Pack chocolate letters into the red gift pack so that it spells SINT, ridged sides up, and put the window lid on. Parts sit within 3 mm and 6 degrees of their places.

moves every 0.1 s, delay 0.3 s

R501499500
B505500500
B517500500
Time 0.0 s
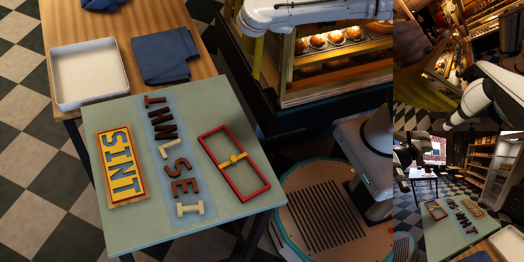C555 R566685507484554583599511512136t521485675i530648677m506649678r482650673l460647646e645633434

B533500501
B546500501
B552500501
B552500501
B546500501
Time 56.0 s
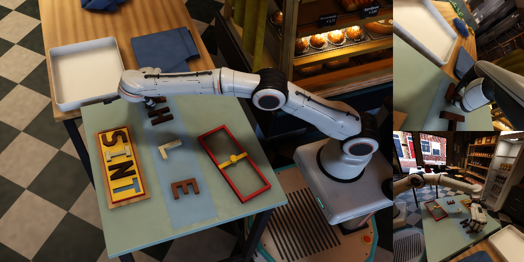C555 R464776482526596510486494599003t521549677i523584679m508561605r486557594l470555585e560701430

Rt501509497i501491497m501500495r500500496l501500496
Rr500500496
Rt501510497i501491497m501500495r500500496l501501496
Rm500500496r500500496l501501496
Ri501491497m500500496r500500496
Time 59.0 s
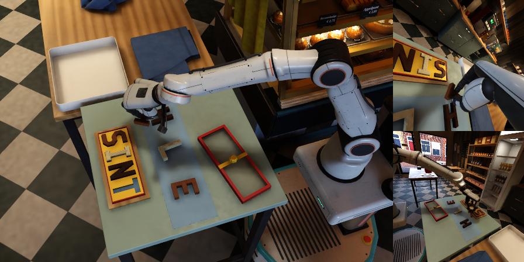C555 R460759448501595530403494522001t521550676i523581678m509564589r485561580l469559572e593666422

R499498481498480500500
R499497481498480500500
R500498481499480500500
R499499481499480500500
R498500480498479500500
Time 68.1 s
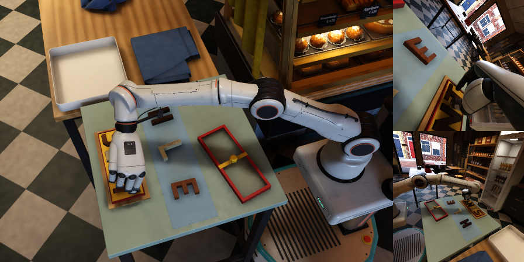C555 R453772389476596485528492404014t521541676i522590678m509562602r486557591l469556582e558705424

R515478505497508496500t500493500i499507500
R525481508496513493500t499492499i499511500
R531487510495516491500t499494499
R536489512494518489500t500498500
R541490514493520488500
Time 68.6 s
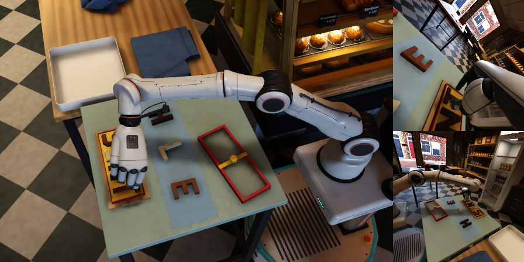C555 R458766390479596484518487403021t522536677i522593678m509562605r486557593l470556584e562698425

R544492515492522486500
R546493516492523486500
R548495516492523485500
R549495516493523485500
R549497517493523485500
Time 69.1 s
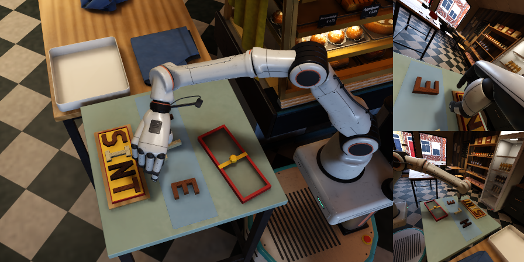C555 R479761397493597476476475406028t521532677i521601678m509562605r486557593l470556584e581675429

R549498517493523485500
R548499517493523485500
R549500516492524485500
R549501516493523485500
R548503516493522485500
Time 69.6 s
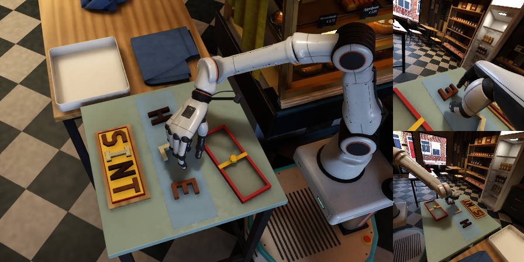C555 R506759405505592462431475432028t521532677i521601678m509562606r486557593l470556584e606660429

R544504515494520486500
R538506513495518488500
R529507510496513490500
R519508506498508492500
R509507504499504495500
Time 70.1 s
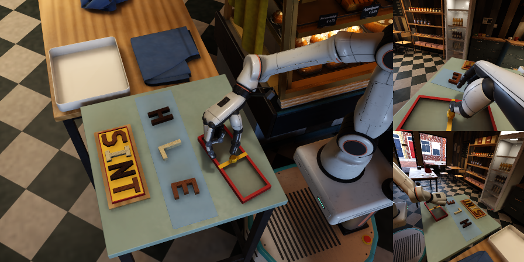C555 R531760413506584446405489472028t521532677i521601678m509562605r486557593l470556584e631654423

R504503501
hold
hold
hold
hold
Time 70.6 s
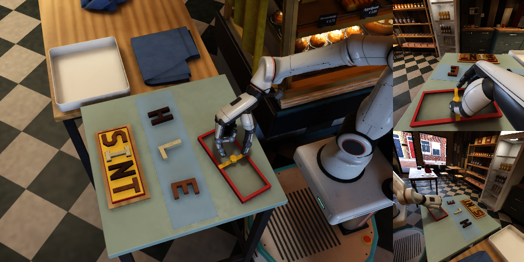C555 R538762415507581441401497484028t521532677i521601678m509562606r486557593l470556584e638654420

R499500500
R499501501
hold
hold
hold
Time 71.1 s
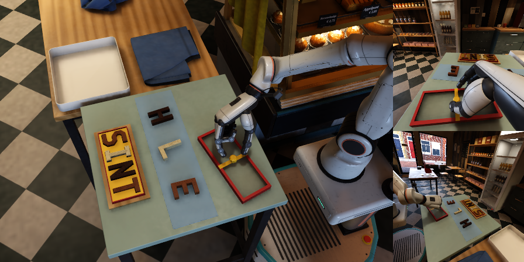C555 R538762416507581442401497484028t521532677i521601678m509562606r486557593l470556584e638654420

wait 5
R501506499500500499500t500506500i500496500
R502512499501499498500
R502514500i500496500
R501513500t500502500
R501510500t500506499i500494499m500500497r500500498l500500498
R500506500t500501500i500499500m500499500r500500501l501500500
